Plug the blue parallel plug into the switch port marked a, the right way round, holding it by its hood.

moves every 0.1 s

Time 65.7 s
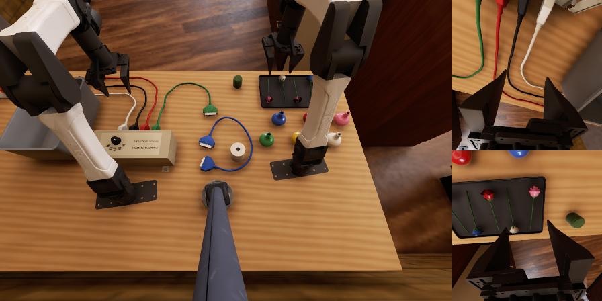C566 R553629386500600498401499485075 L407631363501600500401501485075

hold
R496500499500499500500
R491501498501498500500
R483502495501496500500
R475504491501494500500
R465504487501491499500
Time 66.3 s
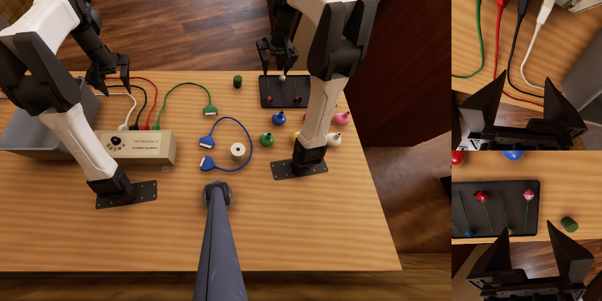C566 R547631384500600498402499479075 L407631363501600500401501485075

R456503485502488499500
R446504479502485500500
R439506472502483500500
R439508465502482500500
R441507460502481500500
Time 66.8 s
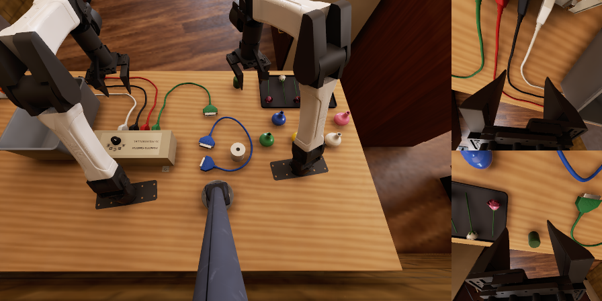C566 R523635374500600499410500457075 L407631363501600500401501485075

R444507455502481500500
R445507451502481501500
R449508447502481501500
R453506445502481501500
R459506442501481500500
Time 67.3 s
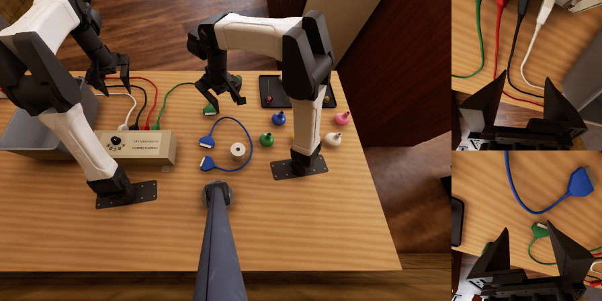C566 R500639353499600501426500433075 L407631363501600500401501485075

R464506439501481501500
R469507436501481501500
R473508433501481501500
R477507434501482501500
R484505437502483501500
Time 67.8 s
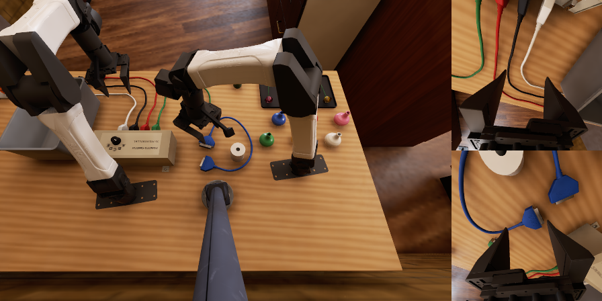C566 R487642325498600501448499415075 L407631363501600500401501485075

R490503445501486501500
R495503453501488501500
R498502463501490501500
R501501472501493501500
R502500483501496501500
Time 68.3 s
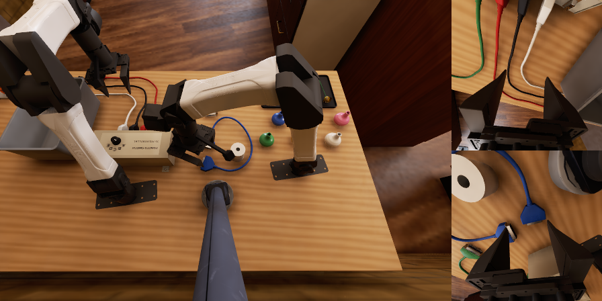C566 R485644309498600501461500408075 L407631363501600500401501485075

hold
R500499496
hold
R500498499500500501497
R499503499501499501500
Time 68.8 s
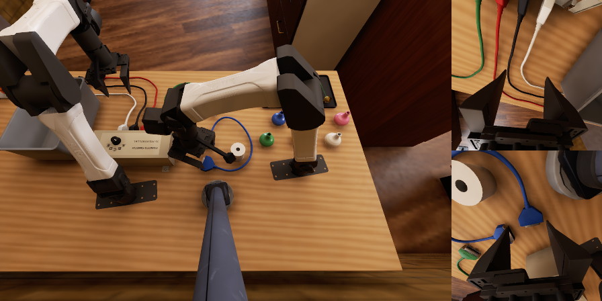C566 R485644307498600501463500407072 L407631363501600500401501485075

R497509499501497501500
R495516499502496501500
R492520499503496502500
R492525498503497502500
R494527498503497501500
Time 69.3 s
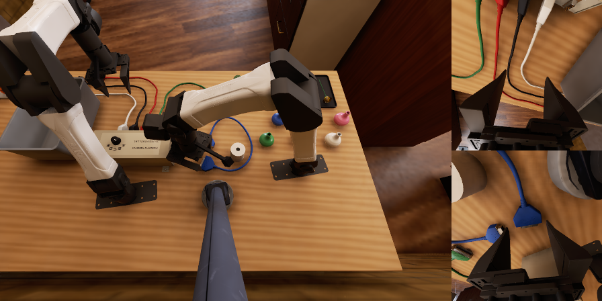C566 R482650306494600504466501406072 L407631363501600500401501485075

R498525498
R500520498
R502514499
hold
R502507500
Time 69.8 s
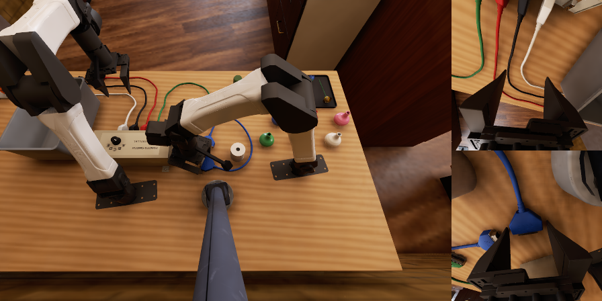C566 R481655306493600504467502406072 L407631363501600500401501485075

hold
R502506500500499499460
R502505500500499499460
R502506499500499499460
R503505500501499498460
R503505501501499498490
R503505501501499498490
R503505501501499498490
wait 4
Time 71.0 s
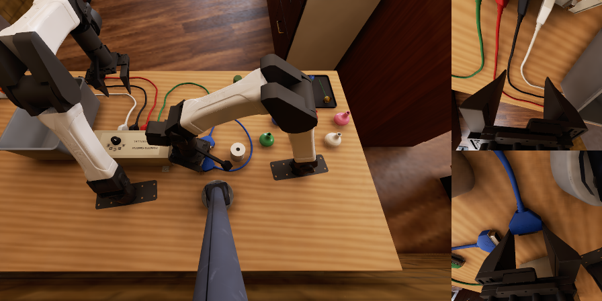C566 R481655306493600504467501406054 L407631363501600500401501485075

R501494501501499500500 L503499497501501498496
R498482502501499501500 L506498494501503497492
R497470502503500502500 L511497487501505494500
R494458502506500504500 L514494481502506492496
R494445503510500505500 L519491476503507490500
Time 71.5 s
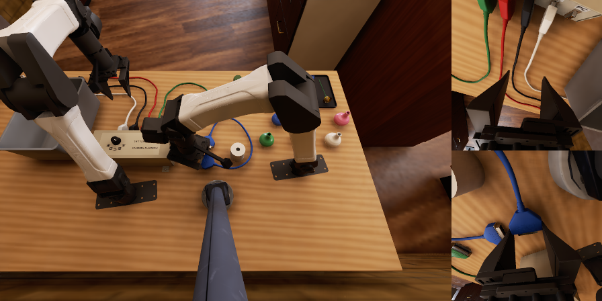C566 R481648306493599508467505406054 L411631359508600500401508490063

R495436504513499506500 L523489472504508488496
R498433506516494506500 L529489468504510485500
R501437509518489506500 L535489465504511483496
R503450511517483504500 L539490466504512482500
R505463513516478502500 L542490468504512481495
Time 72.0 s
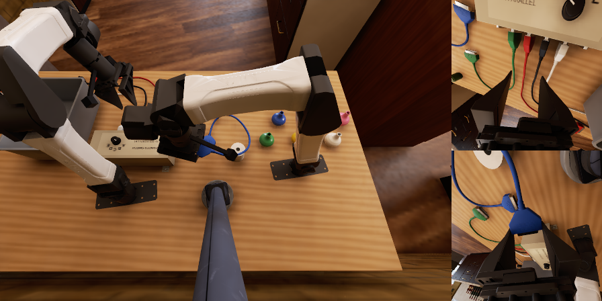C566 R480625310484595528479524405054 L424626345530595500405530504050

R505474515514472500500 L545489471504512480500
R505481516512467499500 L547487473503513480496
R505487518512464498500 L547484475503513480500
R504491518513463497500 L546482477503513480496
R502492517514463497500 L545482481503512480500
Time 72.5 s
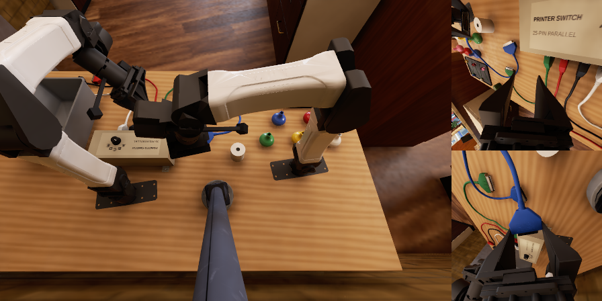C566 R482620316472591532526539412054 L443620335556583496420556521042

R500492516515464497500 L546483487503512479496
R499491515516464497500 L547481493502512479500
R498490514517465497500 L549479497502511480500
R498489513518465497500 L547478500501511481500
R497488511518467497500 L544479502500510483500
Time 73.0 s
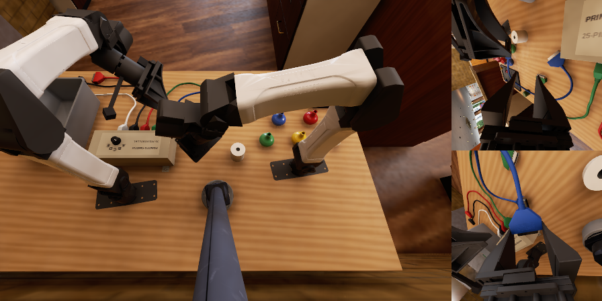C566 R482618322461586534567551447054 L463612332576564487443575534038

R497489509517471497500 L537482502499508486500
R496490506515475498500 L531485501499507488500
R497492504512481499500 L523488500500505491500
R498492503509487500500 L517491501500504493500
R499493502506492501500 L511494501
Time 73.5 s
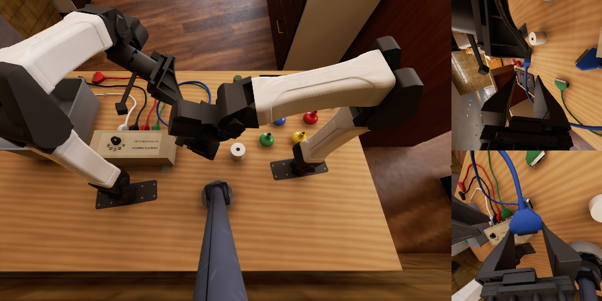C566 R481616324455583534582553478054 L473607332583553480457582537038

hold
hold
hold
L505501498496499499494
L507504495493497499500
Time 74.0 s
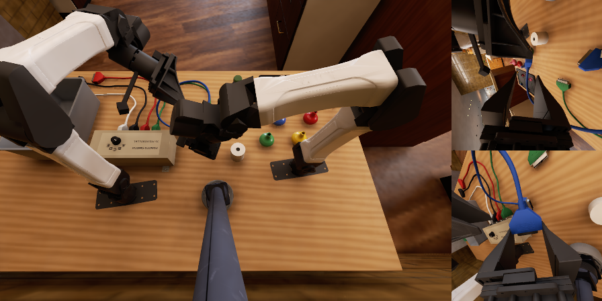C566 R481616324455582534582553481054 L474607332583552480457582537038

L512510492489495499500
L517514490487493500500
L520515490490494500500
L521513492494496500500
L521511493
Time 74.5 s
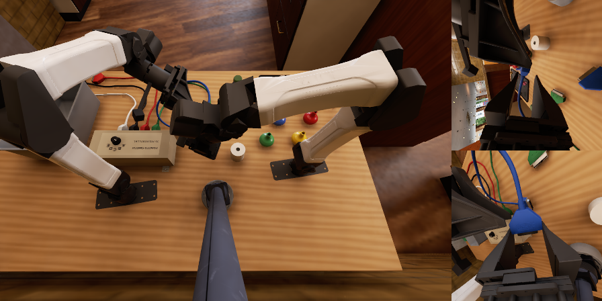C566 R481616324455582534582553481054 L481614329584550480454586520032

L520510493499499500500
L517508493
L513507494
L508505496
hold
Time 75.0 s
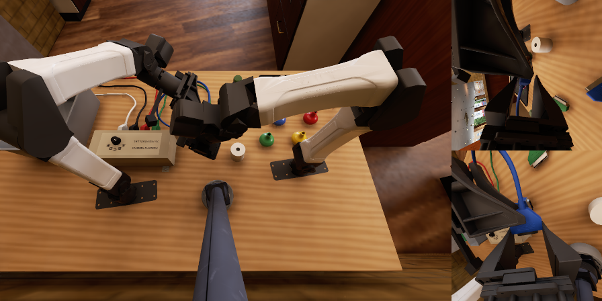C566 R481616324455582534582553481054 L487617328584549479454587519032

hold
hold
L500501498501500500468
hold
hold
hold
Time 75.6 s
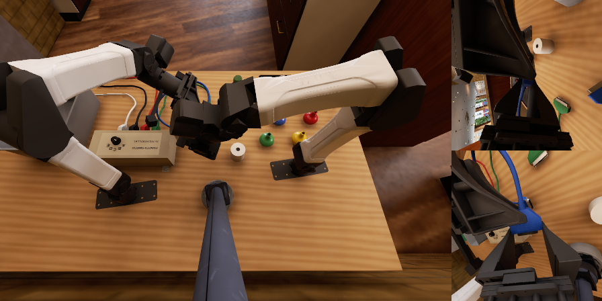C566 R481616324454582534582553481054 L488616327585548479455588519015

L499503500
hold
hold
R499495501502500503521
hold
hold
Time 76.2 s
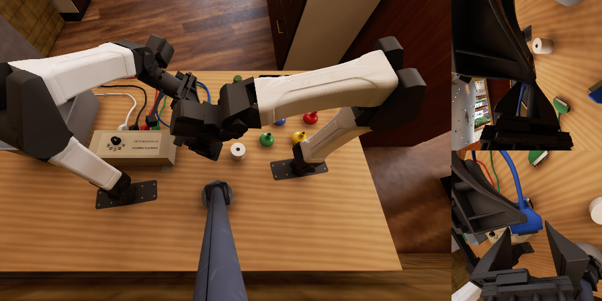C566 R481616324454582534582554481075 L488616327585549479455587519015

hold
R500494501
R501490500501501502500
R502485498 L499501499501500501500
R505479496
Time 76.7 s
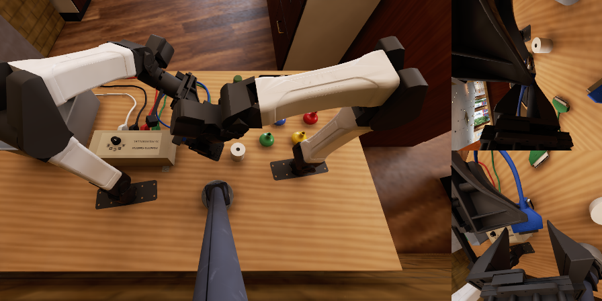C566 R481615324454582535582554481075 L488617327585549479454587519015

R508473493500501503500 L498500502502499502500
R512468490499500502500 L495500510503498504500
R511475489498498499500 L491499519505496508500
R506490492496496494500 L486497530507493512500
R499513498492493490500 L479497539510490517500
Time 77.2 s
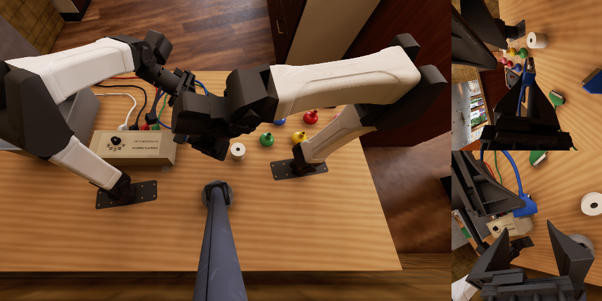C566 R485607320455583532583553481075 L485617332581557485446582521015

R489537504487489487500 L471497544512487521500
R482555513483487487500 L461495547513485526500
R479565519480485489500 L449490549513483529500
R481568521478485492500 L439484547513483532500
R484563522478486496500 L433481541512483533500
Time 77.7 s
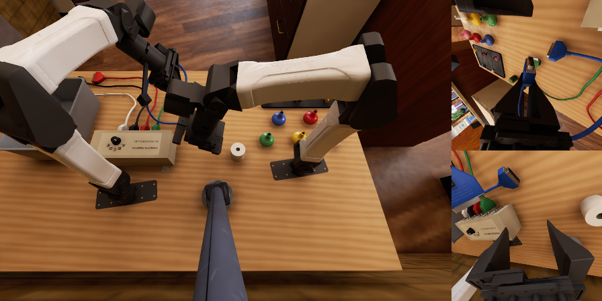C566 R478627325465594503593535488075 L468615351554583512416551519015

R488551521481488499500 L431482532509485532500
R493537517485491501500 L432489525505487529500
R497524512490495501500 L440500517499490525500
L451513509495492521500
R501509503 L469527502491495516500
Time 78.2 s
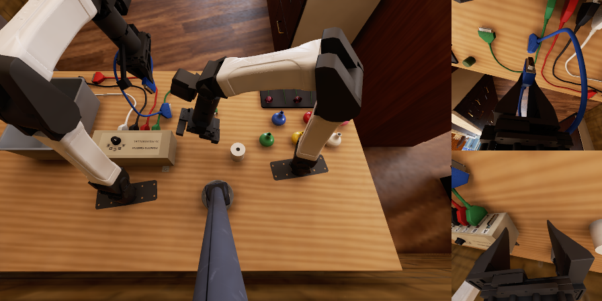C566 R474640331465592480594534492075 L442613360513596523401512504015

L488540498489497512500
R502507500499499499500 L502552492487498508500
L512557485486498506500
R501506500 L518553479488499504500
L520545474
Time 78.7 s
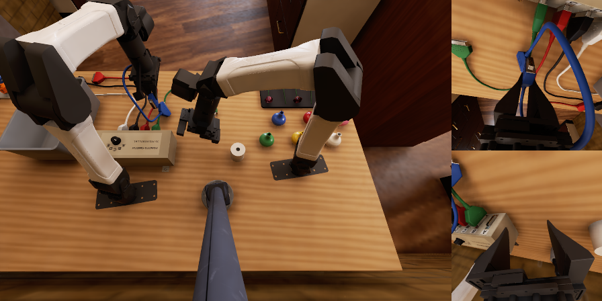C566 R474641331465592480594534492075 L441630358501600509400501500015

L518538472495500502500
L514533473
L510524477498500501500
L506516482
L504510487
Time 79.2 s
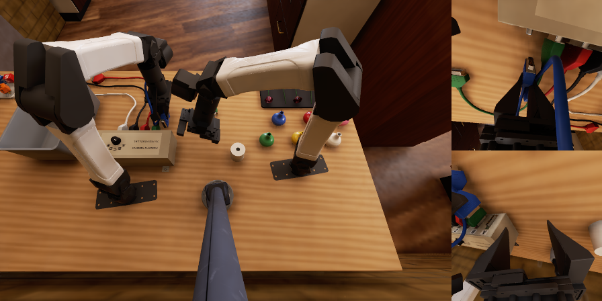C566 R475641331465592480594534492075 L448646348499600501400499500015

L501507490
L500504493
hold
hold
hold
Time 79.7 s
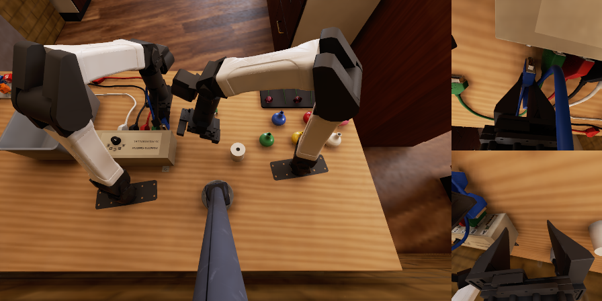C566 R475641331465592480594534492075 L448649345499600501400499500015

L503498494501500499500
L505498490501499498500
L506497486
L506497485501498498500
L505497486
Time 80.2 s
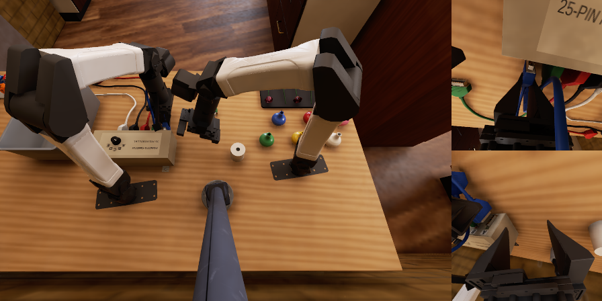C566 R475641331465592480594534492075 L450648341501600502400501499015

L504498487
L503499489500499498500
L502500490
L500501490498500499500
L498502489496500500500
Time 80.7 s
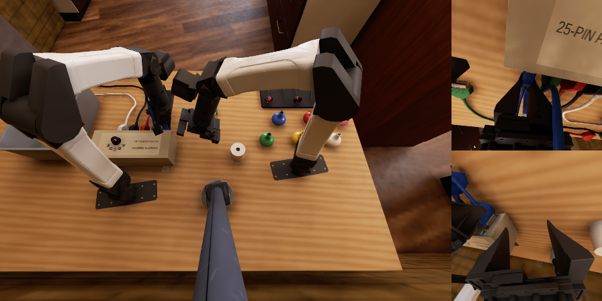C566 R475641331465592480594534492075 L450649339502600503400502498015

L497502487495500501500
L497504485494501501500
L496505484493501501500
L496506483492501501500
hold
L496505482
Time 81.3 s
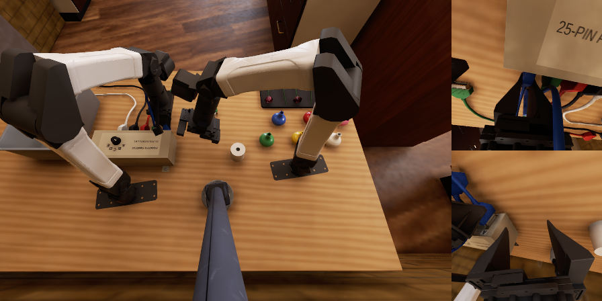C566 R475641331465592480594534492075 L450649338502600503400502498015

hold
hold
L495503482491501502500
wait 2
L498499482491500502500
L499495482
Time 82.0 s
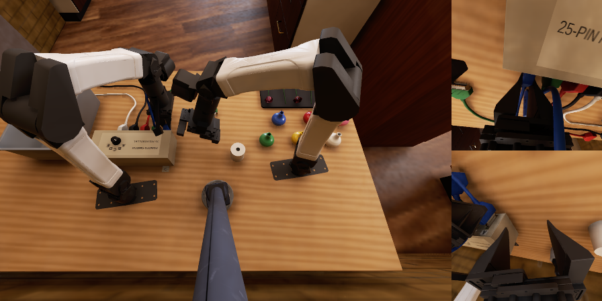C566 R475641331465592480594534492075 L451649338502600502400502498015

L500494481
L500493481491500502500
hold
L499495481
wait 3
L495493465483500503500
L491491447476500504500
L486487426466500506500
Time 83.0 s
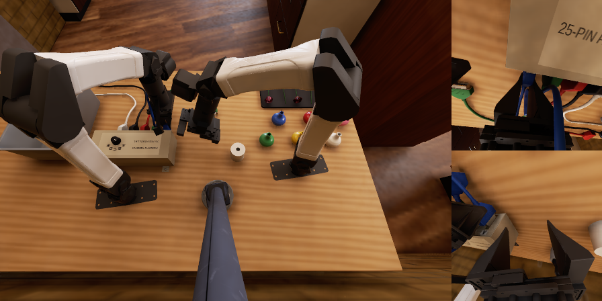C566 R475641331465592480594534492075 L451649338502600502400502498015

L481481404456499509500
L476473386447493512500
L472465371440487514500
L472464369439487514500
L473463370439494513500
L474462373440510510500
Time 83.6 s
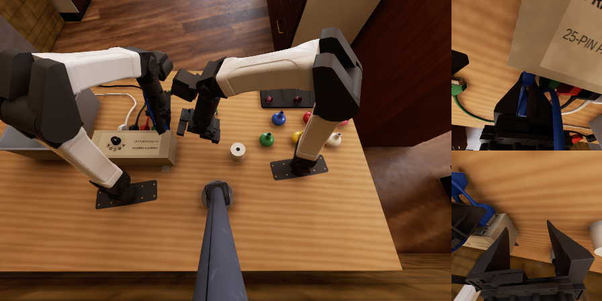C566 R475641331465592480594534492075 L450649336502600498401502488015

L474461374440522508500
L473461374439522508500
L470462373439512511500
L468462373439493515500
L468462373439480517500
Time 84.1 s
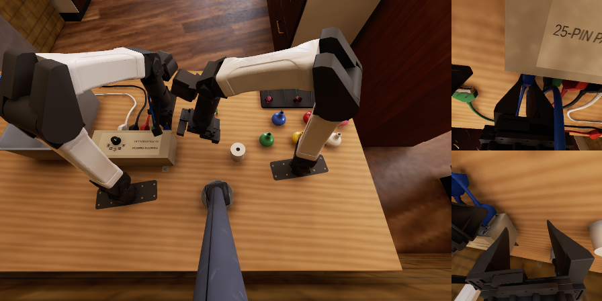C566 R475641331465592480594534492075 L452649336502600499400502505015

L469462373439479517500
L471461372440489515500
L473461373440507511500
L473461373440520509500
L472461373439522509500
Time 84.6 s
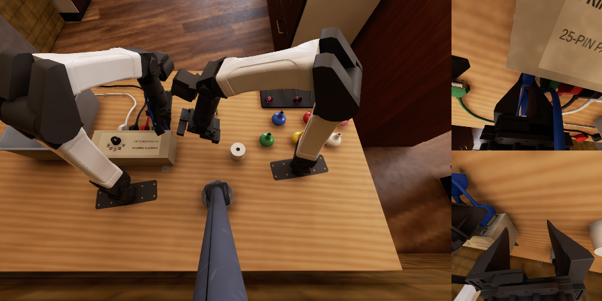C566 R475641331465592480594534492075 L451649336502600499400502493015

L469462372439512512500
L467462372439493516500
L468462372439480518500
L468462372439479518500
L470462373439488515500
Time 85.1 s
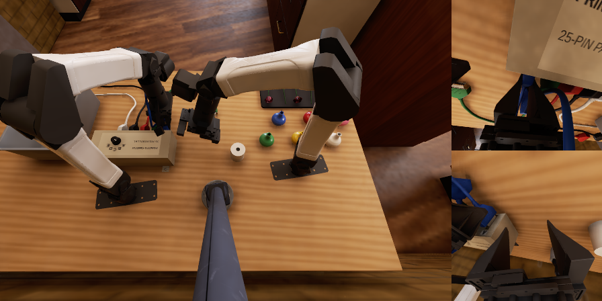C566 R475641331465592480594534492075 L451649335502600499400502491015

L472461374439507511500
L472461374439520509500
L471461374439521509500
L469461373439512512500
L467461373439493516500
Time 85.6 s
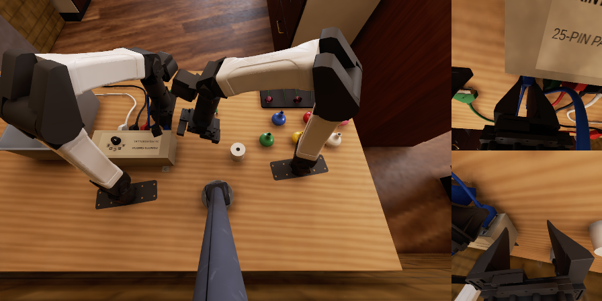C566 R475641331465592480594534492075 L452649335502600499400502507015

L467462372439480518500
L468462373440479518500
L470461372440488515500
L471461373439506511500
L471461373439519509500
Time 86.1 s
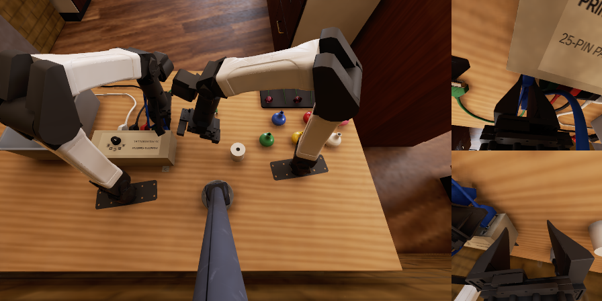C566 R475641331465592480594534492075 L451649335502600499400502490015

L471461373439520509500
L469461373439512512500
L467462372439497515500
L467464375440488516500
L472472393450490514500
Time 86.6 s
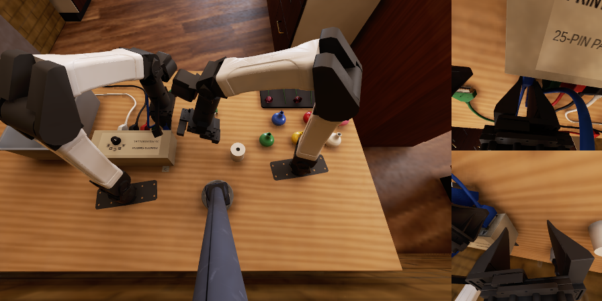C566 R475641331465592480594534492075 L452649335503600500400503501015

L479482415461497510500
L486491441474501506500
L492497470488501503500
L499498502502500500500
L504497530513500498500
L506496535516500497500
L507496531514500497500
L505497518508501498500
L503498506503501498500
L502498504502501499500
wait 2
R504499499 L500498504502501499514
R508495498 L500498502501501499500
